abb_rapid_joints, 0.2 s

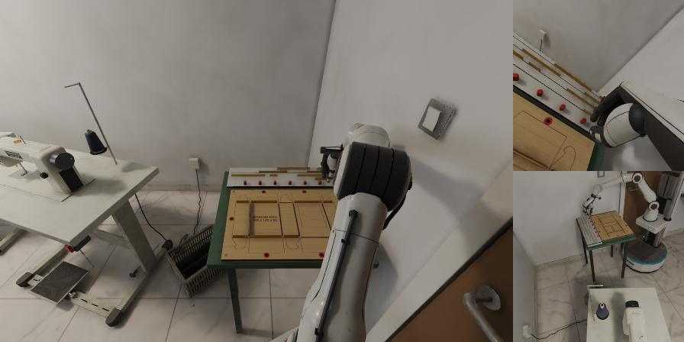R joints 47 31 80 13 43 -51, 606 -477 882, -2 1 -100, 92 -38 -2, 7, tips 21 53 176, 33 81 178, 9 81 178, -14 57 94, -31 56 84. Torso joints 390. Base. Head -23 36. Camera 22 120 1473, 75 -31 -59, -39 -92 0
MoveAbsJ [47.0,31.3,80.5,12.7,43.5,-50.8], vmax, fine, tool0;
g_MoveTo 6.6;
Set_thumb [21.1,52.7,176.4];
Set_index [33.2,80.7,178.1];
Set_middle [9.1,80.6,177.7];
Set_ring [-14.1,57.0,93.9];
Set_little [-30.9,56.2,83.6];
Set_torso [390.1];
Set_base [0.0,0.0,0.0];
Set_head [-22.9,35.9];

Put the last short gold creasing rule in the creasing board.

MoveAbsJ [45.7,39.3,67.8,8.6,47.3,-47.1], vmax, fine, tool0;
g_MoveTo 6.9;
Set_thumb [21.2,53.0,176.5];
Set_index [33.2,80.4,178.1];
Set_middle [9.1,80.4,177.8];
Set_ring [-14.2,57.0,93.6];
Set_little [-30.7,56.1,83.6];
Set_base [-0.1,0.0,0.0];
